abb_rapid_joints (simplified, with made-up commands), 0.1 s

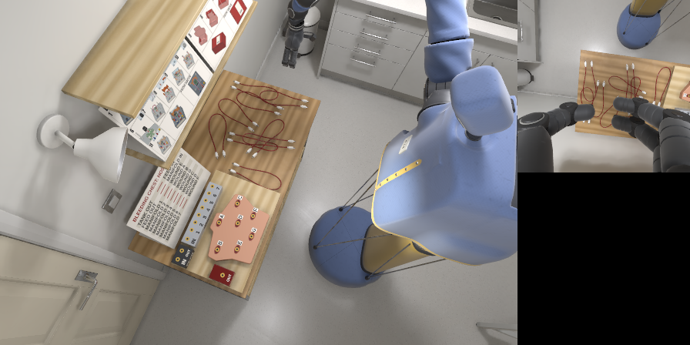R joints -31 134 22 120 -56 22 58, 638 -423 1279, 0 0 -100, 0 100 0, 26, tips 0 -25 158, 15 23 160, -15 23 160. Torso joints 909. Base. Camera 465 578 2438, 12 -36 -93, -95 -30 0
MoveAbsJ [-31.4,133.8,22.1,120.1,-56.3,22.5,57.6], v10, fine, tool0;
g_MoveTo 25.5;
Set_thumb [0.0,-24.9,158.4];
Set_index [15.2,23.1,159.8];
Set_middle [-15.2,23.1,159.8];
Set_torso [909.3];
Set_base [0.0,0.0,0.0];

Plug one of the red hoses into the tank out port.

g_MoveTo 25.6;
Set_thumb [0.0,-25.1,158.5];
Set_index [15.2,23.4,159.8];
Set_middle [-15.2,23.4,159.8];
Set_base [16.7,47.1,-1.1];
